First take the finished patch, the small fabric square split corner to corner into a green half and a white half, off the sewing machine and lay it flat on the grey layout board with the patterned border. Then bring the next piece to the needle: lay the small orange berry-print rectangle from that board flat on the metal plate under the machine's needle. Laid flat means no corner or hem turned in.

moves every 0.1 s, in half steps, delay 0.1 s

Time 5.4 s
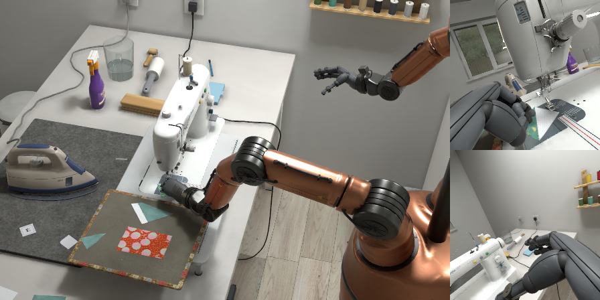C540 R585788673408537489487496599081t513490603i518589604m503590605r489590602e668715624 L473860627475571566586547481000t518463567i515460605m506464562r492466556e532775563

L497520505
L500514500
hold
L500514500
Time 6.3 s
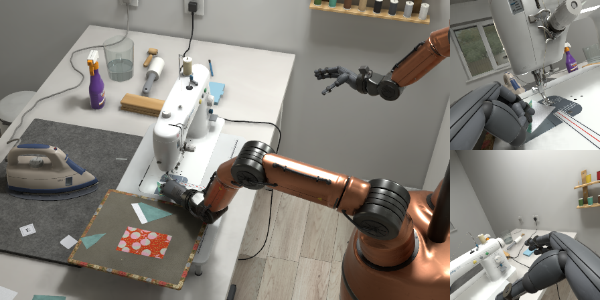C540 R585788673408537489487496599081t513490603i518589604m503590605r489590602e668715624 L474862628475570566586548482000t518463567i514456606m506464562r492466556e532776564

L566502488499494498500
L570504487499488498500i500504499
L573504487500484500500i500504499
L573504487500482500500i501506498
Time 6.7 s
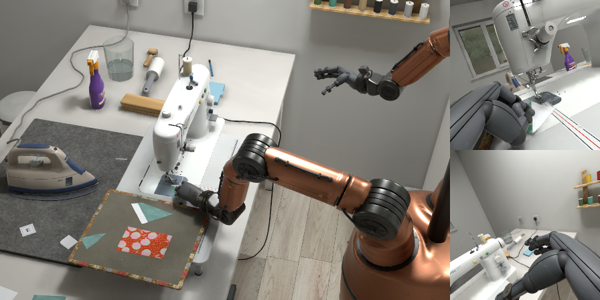C540 R585788673408537489487496599081t513490603i518589604m503590605r489590602e668715624 L488861625471570565587548488000t518463567i514458605m506464562r492466556e533772567

L575504486499482498500
L573504487499482498500
L570506487499482498500
L565506489499484498500
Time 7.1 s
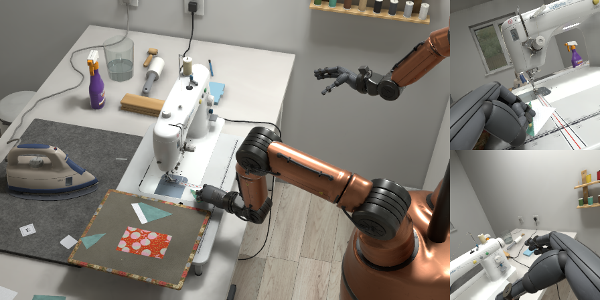C540 R585788673408537489487496599081t513490603i518589604m503590605r489590602e668715624 L503861623462570560588548500000t518463567i515460604m506464562r492466556e536771571

L556506489499488498500
L542506490499490498500
L529506494499492498500
L517506496
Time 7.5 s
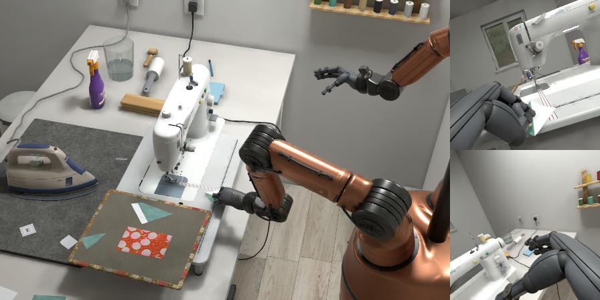C540 R585788673408537489487496599081t513490603i518589604m503590605r489590602e668715624 L513861621457570557588548507000t518463567i514460605m506464562r492466556e537772574

L507504496
L503496497
L503484497
L502470493i500502499
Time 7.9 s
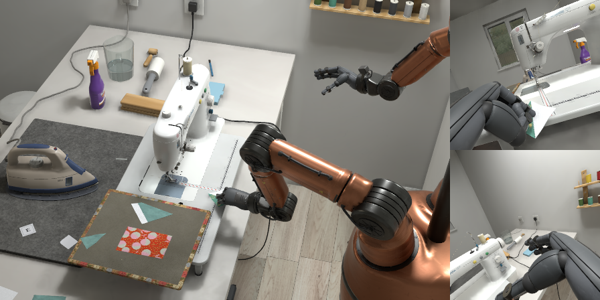C540 R585788673408537489487496599081t513490603i518589604m503590605r489590602e668715624 L514861620457571556588547508000t518463567i515462604m506464562r492466556e538771574

L501460486i500499500
L502460477i499497501
L502466472
L502474472i500499501e493476477
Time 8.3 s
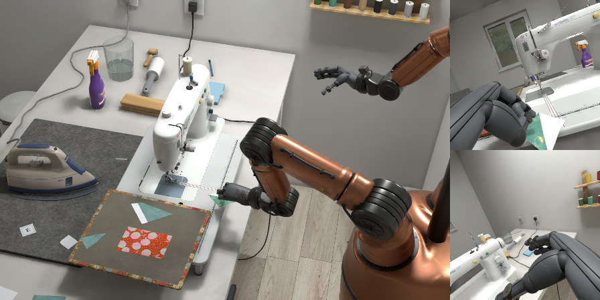C540 R585788673408537489487496599081t513490603i518589604m503590605r489590602e668715624 L515853617457571556588547508000t518463567i515461604m506464562r492466556e537763571

L502482477i500499500
L501490489
L500496497
Li500499501
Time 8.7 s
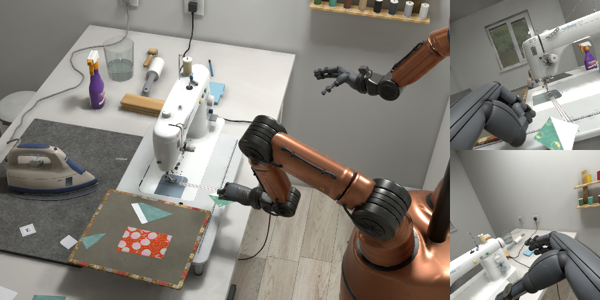C540 R585788673408537489487496599081t513490603i518589604m503590605r489590602e668715624 L515849613457571556588547508000t518463567i515461604m506464562r492466556e537761568

hold
hold
Lt500500507i499492502
Lt498506523i497476504
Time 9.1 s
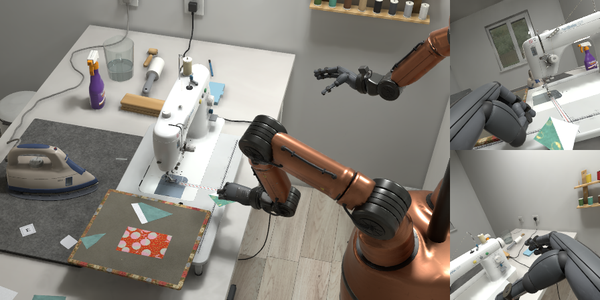C540 R585788673408537489487496599081t513490603i518589604m503590605r489590602e668715624 L515849613457571556588547508000t518463569i515459605m506464562r492466556e537761568

Lt496526535i497463502
Lt495545528i499465499
Lt497541513i501473495
Lt499523501
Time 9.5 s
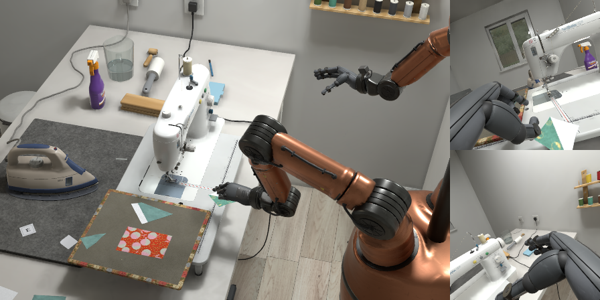C540 R585788673408537489487496599081t513490603i518589604m503590605r489590602e668715624 L515849613457571556588547508040t513495605i512422607m506464562r492466556e537761568

Lt500509498
hold
hold
L503502495498508507500t500493501i500507500
L506506489496518517500t500489501i500512500
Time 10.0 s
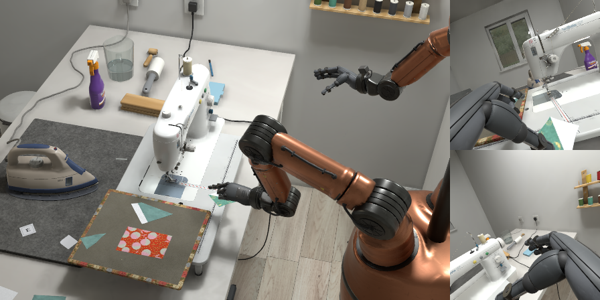C540 R585788673408537489487496599081t513490603i518589604m503590605r489590602e668715624 L515849613457570556588548507058t513510603i513415605m506464562r492466556e536761568

L510508487494524521500t500486501
L511508485494526524500t500489500i500510500
L510508484492526525500t499490500i499506500
L510508484492526525500t500496500i500505500
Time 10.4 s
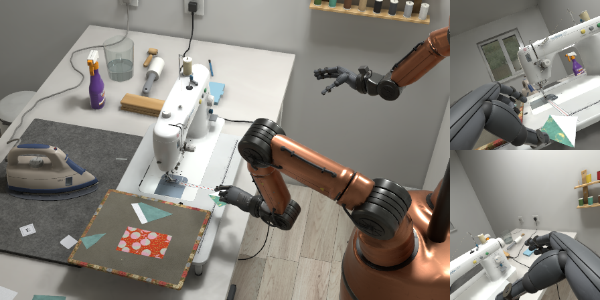C540 R585788673408537489487496599081t513490603i518589604m503590605r489590602e668715624 L517851610456566561578561489036t513494605i513429605m506464562r492466556e536766570

L510508487492526525500t500497500i500502500
L510510487494528526500t500498500i500501500
L510510487494528524500t500499500i500503500
L506510489494526524500t501491499i501511499m500500498r500500498
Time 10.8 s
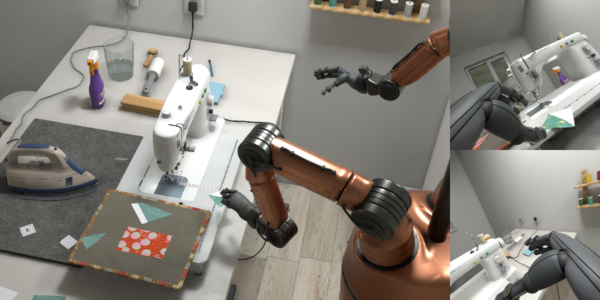C540 R585788673408537489487496599081t513490603i518589604m503590605r489590602e668715624 L519853607458561567559574469029t512490605i513433605m506464562r492466556e536772572

L505510490492526525500t500497500i500503500m499500500r500500499
L505512493492526525500t500501500i500496500r500500501e498526501
L503514495494526524500i499493500m500500501r500500501e488524484
L503516495494526524500e482524470
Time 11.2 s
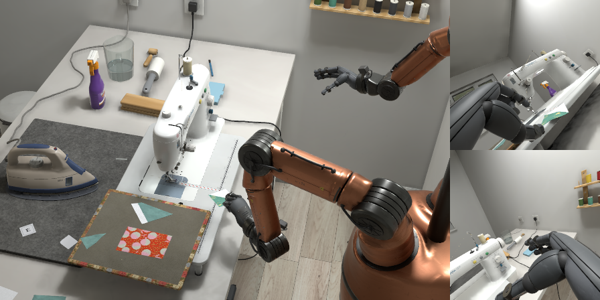C540 R585788673408537489487496599081t513490603i518589604m503590605r489590602e668715624 L520855606460558571540581457026t513487605i513435605m505464562r492466555e536777572

L500516500492528525500t500501500e483520467
L498518504492528525500e484518469
L498518507492526525500e484516469
L498516510494526524500e485512471
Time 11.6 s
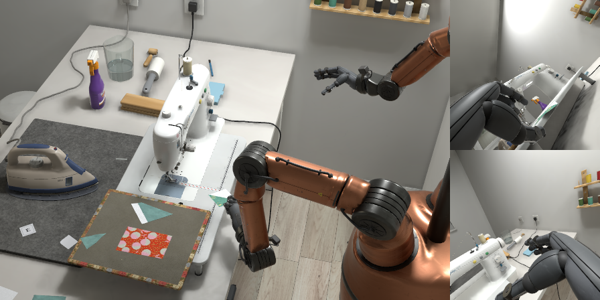C540 R585788673408537489487496599081t513490603i518589604m503590605r489590602e668715624 L520860607466554577511583446029t513489605i512432605m505464562r492466555e532781565

Re502504499 L498514513494524521500e490510477
L499510517494520518500e494506484
L502506533496512511500
L505504546
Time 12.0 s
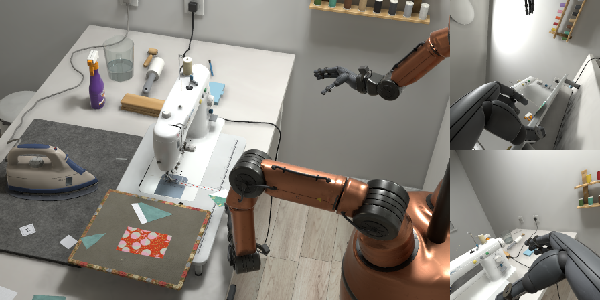C540 R585788673408537489487496599081t513490603i518589604m503590605r489590602e668715624 L520862610470553579493582443029t513489605i512432605m505464562r492466555e531783562

L505502543
L504498529
L502498514
hold
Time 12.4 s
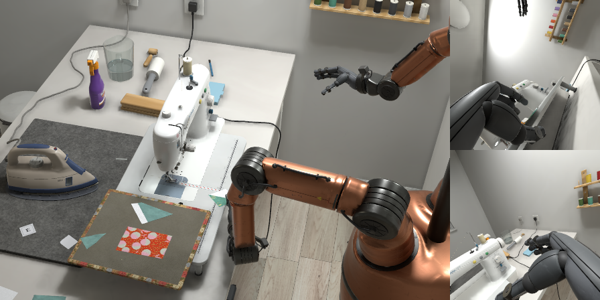C540 R585788673408537489487496599081t513490603i518589604m503590605r489590602e668715624 L521862618470553579492581443029t513489605i512432605m505464562r492466555e532783566

hold
hold
Lt500494500i500505500
hold
Li500505500
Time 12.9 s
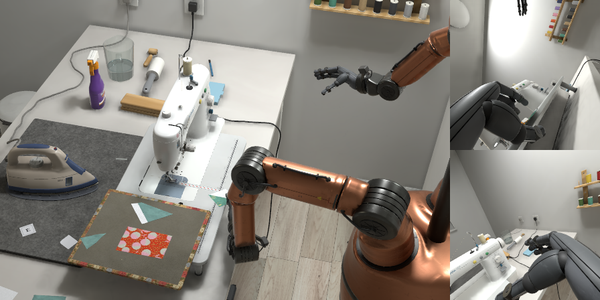C540 R585788673408537489487496599081t513490603i518589604m503590605r489590602e668715624 L521863618470553579492581443023t513485605i512436605m505464562r492466555e532783566

Lt500495500i500504500
Lt500496500i500504500
Lt500496500i500504500
Lt500495500i500504500
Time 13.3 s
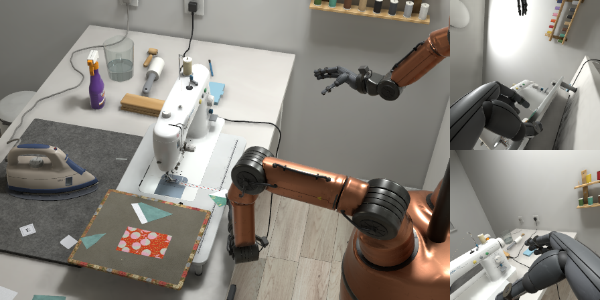C540 R585788673408537489487496599081t513490603i518589604m503590605r489590602e668715624 L521863618470553579492581443016t513481605i513440605m505464562r492466555e532783566

Lt500495500i500504500
Lt500495500i500504500
Lt500495500i500504500
Lt500495500i500504500
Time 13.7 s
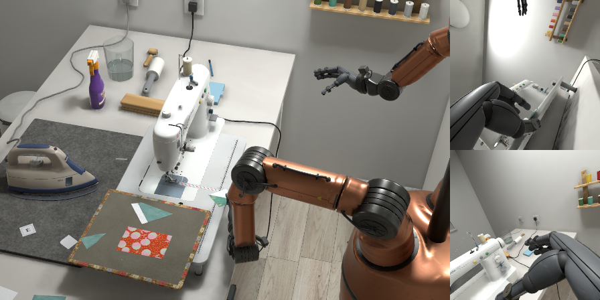C540 R585788673408537489487496599081t513490603i518589604m503590605r489590602e668715624 L521863618470553579492581443008t513475605i513445605m505464562r492466555e532783566

Lt499495500i500504500
Lt500495500i501504500
Lt500495500i501505500
Lt500494499i500505500
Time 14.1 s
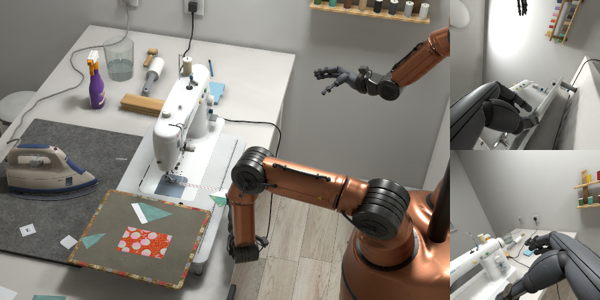C540 R585788673408537489487496599081t513490603i518589604m503590605r489590602e668715624 L521863618470553579492581443000t513468605i514451605m505464562r492466555e532783566

Lt500494500i500505500
Lt500495500i501505500
Lt500496500i501505500
Lt500494499i501506499
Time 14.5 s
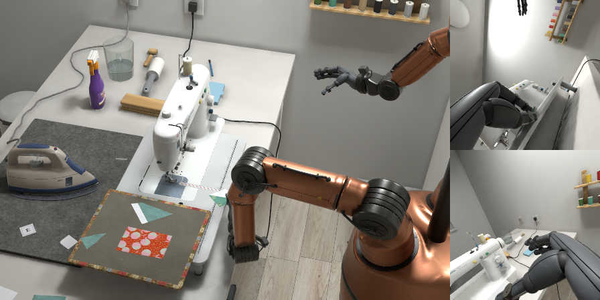C540 R585788673408537489487496599081t513490603i518589604m503590605r489590602e668715624 L521863618470553579492581443000t513465605i514453606m505464562r492466555e532783566

Li501507498
Li500505499
Lt500491497i501511496m500500499r500500499
Lt501490497m500500497r500500497
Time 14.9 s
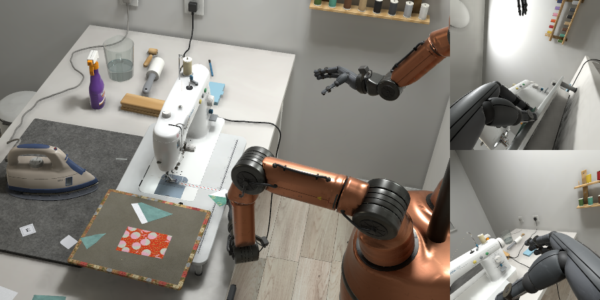C540 R585788673408537489487496599081t513490603i518589604m503590605r489590602e668715624 L521863618470553579492581443000t512465606i514454606m505463562r492466555e532783566

hold
Lm500500497
Lm500500497r500500498
Lr500500498
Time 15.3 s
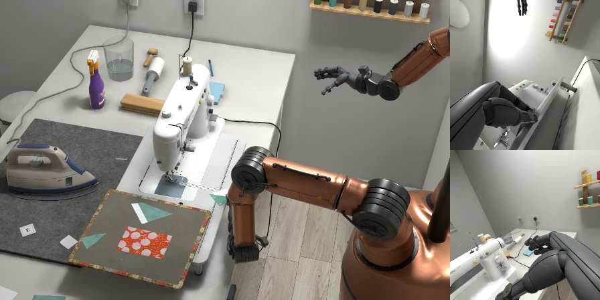C540 R585788673408537489487496599081t513490603i518589604m503590605r489590602e668715624 L521863618470553579492581443000t512467606i514457605m505463558r492466552e532783566

Lm500500498
L504496499r500499498
L509492498
L511484498
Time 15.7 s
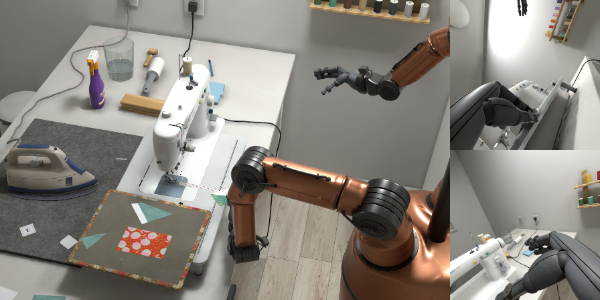C540 R585788673408537489487496599081t513490603i518589604m503590605r489590602e668715624 L522862618470553579492581442000t512467606i514457605m505463556r492465550e532783566

L509470498
L502458499
L493448498
L486446496
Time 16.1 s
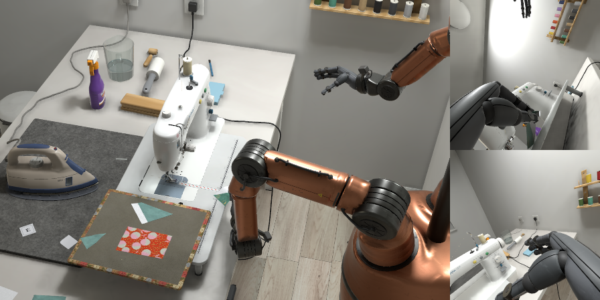C540 R585788673408537489487496599081t513490603i518589604m503590605r489590602e668715624 L522854617470553579492581442000t512467606i514457605m505463556r492465549e532774565

L479450497
L477458498i502509497
L480466499
L487476498
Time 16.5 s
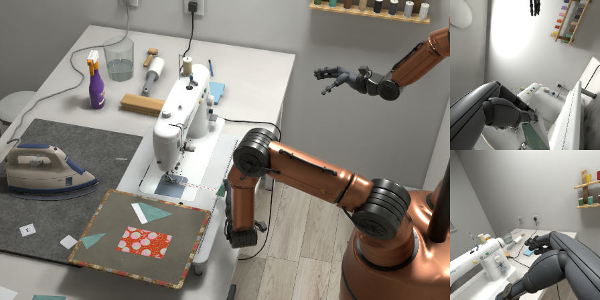C540 R585788673408537489487496599081t513490603i518589604m503590605r489590602e668715624 L518844617470553579492581442000t513467606i515457606m505463556r492465549e533765563

hold
hold
hold
hold
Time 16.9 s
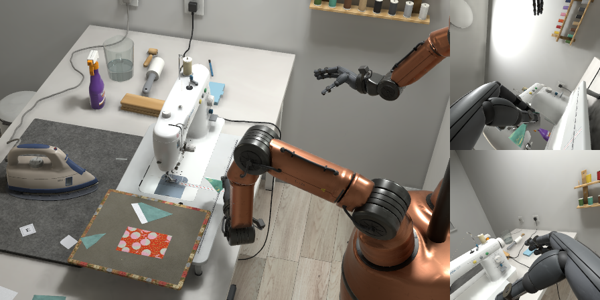C540 R585788673408537489487496599081t513490603i518589604m503590605r489590602e668715624 L517843617470553579492581442000t513467606i515457606m505463556r492465549e533764562

L485498492505494493500
L472496482508486488500
L459494474511480485500
L454492471514476483500
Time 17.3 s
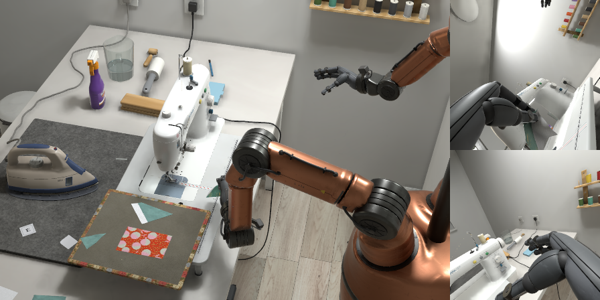C540 R585788673408537489487496599081t513490603i518589604m503590605r489590602e668715624 L511842613467551579504584447000t513467606i515457606m505463556r492465549e531765559

L451492468516476479500
L449492468515474477500
L449492468514474480500
L451492468514474480500
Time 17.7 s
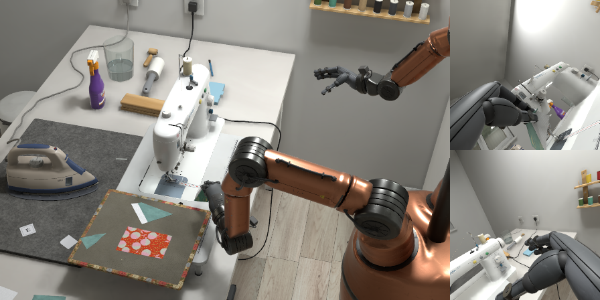C540 R585788673408537489487496599081t513490603i518589604m503590605r489590602e668715624 L500841607460549578527587459000t513467606i515457606m505463556r492465549e529766552

L449492468516474479500
L447492469516474479500
L447492469513474478500
L447492472513474478500
